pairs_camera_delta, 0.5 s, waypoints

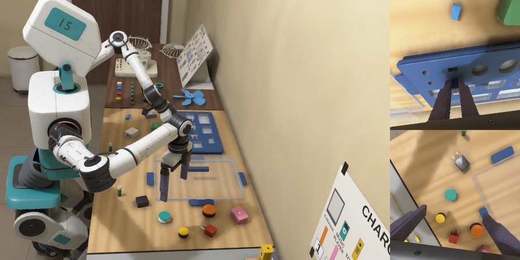R -73 199 1388, -10 83 55, 46 -45 76, 128. L -58 18 1868, 50 68 53, -13 -55 82, 17. Base. Camera 1091, 10 -83 -55

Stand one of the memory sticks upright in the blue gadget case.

L: position x=+0 y=+4 z=+3 rotation rx=+0.0 ry=+0.0 rz=-0.1 grip=+19 | base forward=+0 left=+0 turn_left=+0.0
